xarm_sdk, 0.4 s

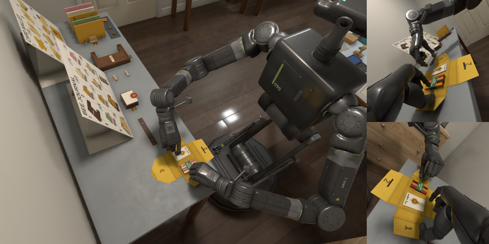R 510 -79 846, 1 5 -100, 14 99 5, 39, tips 15 10 115, 15 84 116, 6 44 74, -10 40 66, -21 39 60. L 477 57 824, 21 -43 -88, -38 79 -47, 8, tips 15 -30 124, 15 -63 125, 6 -44 74, -10 -40 66, -21 -39 60. Base. Camera 755 302 1738, -32 -44 -84, -88 47 9
right.set_servo_cartesian([510.4, -79.0, 845.9, 177.2, 0.0, 171.8])
right.set_gripper_position(344)
right.move_thumb(15.4, 10.3, 114.9)
right.move_index(15.4, 84.5, 116.3)
right.move_middle(6.1, 43.7, 73.7)
right.move_ring(-10.0, 40.4, 66.0)
right.move_little(-21.1, 38.7, 59.9)
left.set_servo_cartesian([476.7, 57.5, 824.0, -151.7, 0.2, -154.2])
left.set_gripper_position(72)
left.move_thumb(15.1, -30.2, 124.4)
left.move_index(15.3, -63.0, 125.1)
left.move_middle(6.3, -43.6, 74.3)
left.move_ring(-9.6, -39.9, 66.2)
left.move_little(-21.2, -38.8, 59.8)
base.move(0.0, 0.0, 0.0)

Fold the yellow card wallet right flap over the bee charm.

right.set_servo_cartesian([512.0, -92.9, 840.7, 177.6, -0.3, 167.8])
right.set_gripper_position(353)
right.move_thumb(15.4, 9.2, 114.9)
right.move_middle(6.1, 43.7, 73.8)
right.move_little(-20.8, 38.6, 59.9)
left.set_servo_cartesian([476.2, 58.0, 821.9, -151.8, 0.2, -154.3])
left.set_gripper_position(115)
left.move_thumb(14.8, -25.2, 125.3)
left.move_index(15.7, -63.2, 124.9)
left.move_middle(6.2, -43.5, 74.6)
left.move_ring(-10.4, -40.0, 66.6)
left.move_little(-21.0, -38.8, 59.9)
base.move(0.1, 0.0, 0.0)
